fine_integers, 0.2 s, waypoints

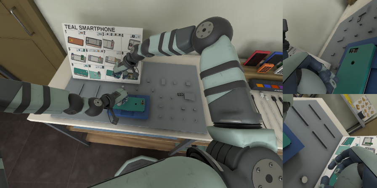R 577 -51 90, 1 0 -100, 40 91 1, 8, tips 14 25 90, 15 54 92, 6 37 62, -8 34 55. L 444 -44 75, 16 -23 -96, -55 78 -29, 0, tips 18 -37 67, 15 -39 104, 5 -37 62, -8 -34 56. Base. Head -18 57. Camera 122 -22 629, 51 -16 -84, -31 -95 0
57717,-5078,9044,6485,30665,92,817,1410,2453,9031,1472,5392,9162,554,3667,6193,-801,3369,5539,44416,-4367,7506,-9100,28850,-4218,0,1776,-3701,6737,1460,-3920,10427,505,-3689,6211,-820,-3384,5596,0,0,0,-3103,10007

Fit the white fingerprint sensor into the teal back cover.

57740,-5061,8868,6486,30665,89,810,1412,2473,9029,1469,5406,9169,553,3652,6140,-823,3370,5571,44422,-4356,7454,-9102,28846,-4228,0,1831,-3706,6742,1452,-4070,10443,504,-3688,6201,-823,-3346,5607,0,-1,0,-3075,10001
